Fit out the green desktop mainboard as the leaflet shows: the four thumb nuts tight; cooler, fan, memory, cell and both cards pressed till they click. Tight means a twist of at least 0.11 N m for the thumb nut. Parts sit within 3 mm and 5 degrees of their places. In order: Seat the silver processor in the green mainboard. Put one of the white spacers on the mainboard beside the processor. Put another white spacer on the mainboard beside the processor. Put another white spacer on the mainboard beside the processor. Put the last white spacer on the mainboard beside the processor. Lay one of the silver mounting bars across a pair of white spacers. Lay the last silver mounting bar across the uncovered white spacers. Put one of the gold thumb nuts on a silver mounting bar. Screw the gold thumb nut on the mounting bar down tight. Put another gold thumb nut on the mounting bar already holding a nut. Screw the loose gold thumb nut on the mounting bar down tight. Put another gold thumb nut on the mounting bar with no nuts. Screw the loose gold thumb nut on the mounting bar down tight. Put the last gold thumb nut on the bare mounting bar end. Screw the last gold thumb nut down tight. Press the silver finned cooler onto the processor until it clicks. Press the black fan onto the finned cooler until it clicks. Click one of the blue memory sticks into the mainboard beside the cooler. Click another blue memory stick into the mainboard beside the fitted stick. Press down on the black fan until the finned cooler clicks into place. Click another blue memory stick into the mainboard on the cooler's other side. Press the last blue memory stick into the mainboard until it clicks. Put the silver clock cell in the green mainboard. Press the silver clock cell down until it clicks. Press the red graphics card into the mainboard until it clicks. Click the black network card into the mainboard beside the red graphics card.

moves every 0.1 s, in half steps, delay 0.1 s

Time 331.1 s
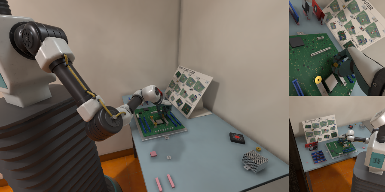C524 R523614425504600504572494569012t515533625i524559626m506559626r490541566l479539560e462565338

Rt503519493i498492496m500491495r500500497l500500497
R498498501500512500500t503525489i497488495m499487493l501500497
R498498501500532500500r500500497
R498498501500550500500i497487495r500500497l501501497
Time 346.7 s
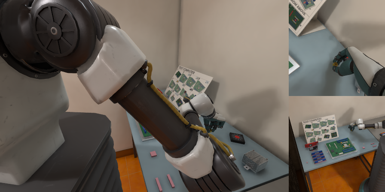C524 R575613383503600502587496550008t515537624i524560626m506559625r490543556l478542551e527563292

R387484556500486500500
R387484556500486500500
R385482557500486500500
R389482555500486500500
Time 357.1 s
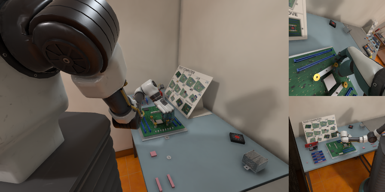C524 R528614408503600498577497436011t512533625i524559625m505559625r490542556l478542551e480566349

R496496495500390500500t502495500i500505500m500505500r500499502l500499503
R496496495500382500500m501505500r500499506
R496496495499380498500t501499500m501502500r500499505l501498506
R498496496499380498500i499501500
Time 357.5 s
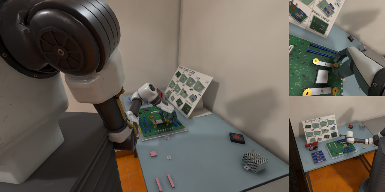C524 R528614408502600500600498501022t514528625i524564625m506565625r490540560l478540554e477575334

R499498498502380499500t501501500m500499500r500500502l500500503
R499498498503382501500r500500502l500500502
R499498498501384502500r500500502
R497496499500390500500r500500502
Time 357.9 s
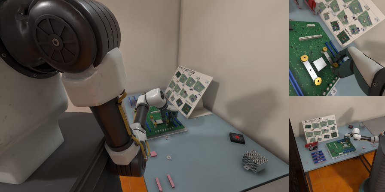C524 R528614407502600502569497573021t515529625i523565625m506565625r490540563l478539558e483580315

R498496501500390500500r500500502l501500501
R497498499501390502500r500500502
R500498500501392502500l500500501
R500498500499388503500
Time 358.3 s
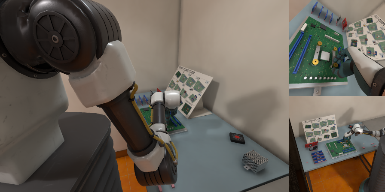C524 R528613407501600503502497600021t515529625i523565625m506565625r490540566l479539559e502577306

R501496502499388503500
R501496502499388503500
R500496500499386503500
R498496501499382503500
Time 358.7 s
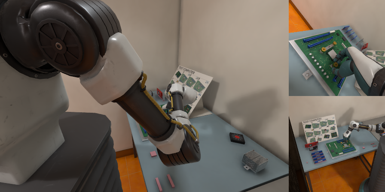C524 R528614407499600503434498575021t515529625i523565625m506565625r490540566l478539560e518569314

R498494501500392504500
R496492502500432504500
R496492500499472503500
hold
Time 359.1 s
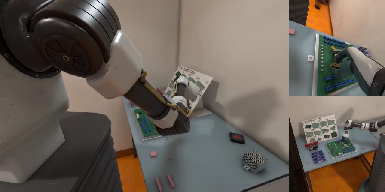C524 R529614408497600502404496526021t515529625i523565625m506565625r490540566l478539560e518562334

R497496495
R498496496t500503500i500498500m500498500
Rt500506500i500495500m500496500
R499496498499502498500m500496500
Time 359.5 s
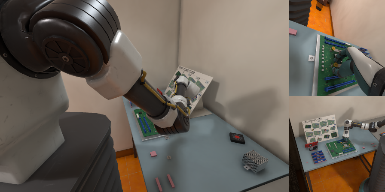C524 R528614407496600501403496525018t515531625i523564625m506564625r490540566l478539560e517561335

R498496496500504500500t500503500i500495500m500495500
R498496496500508500500t500500499i500495500m500495500
R498496496500538500500t500504499i500499500m500500499
R498498496499578498500t501511497i499497498m500498498r500501499l500500498
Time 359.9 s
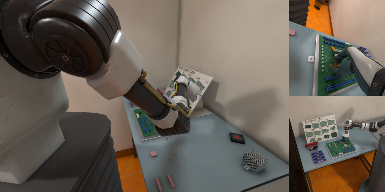C524 R528613407496600501405496530013t515532625i524559626m506559626r490540566l478539560e518562334

R497498495500604500500t502517495i499495497m500496497r500500497l501500497
R496496495500614500500t502516494i499493497m500493497
R495496498501610502500t503514495i498492497r500500497l501501497
R494496501502610499500m499492497r500500497
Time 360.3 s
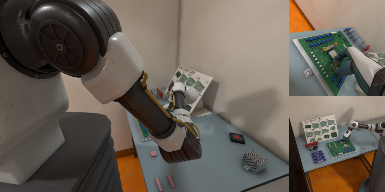C524 R529614407498600502444497583008t514537624i524560625m507560625r490540563l479539557e519568315

R494496501502608499500r500500497l500500498
R496494500501608497500r500500497l500500498
R496496502501608497500
R496496502499612498500m500494497r500501497l500501498
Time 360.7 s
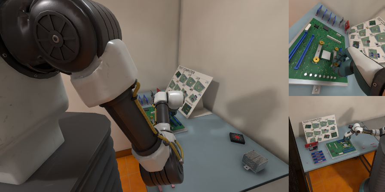C524 R528614407500600503513497599008t515536624i523560625m506559625r490540560l479540554e506576305

R498494501499612498500
R498494501499614498500
R498496501498616496500r499501499l500501498
R499496503498618496500t502511497i499492498m500496499
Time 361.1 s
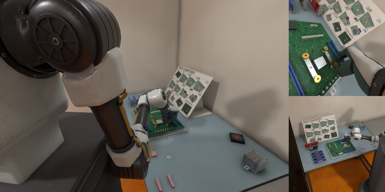C524 R528614407501600503578497563008t515536624i523560625m506559624r490541557l479541552e485580313

R499494503499618498500t501509497i499494498m500498499r500501499
R501494502499618498500t501511497i499493498m500497499r500501499
R500496500499618498500t502514496m500496499
R500496500497618499500t503515495i498493498m500495498r500501499
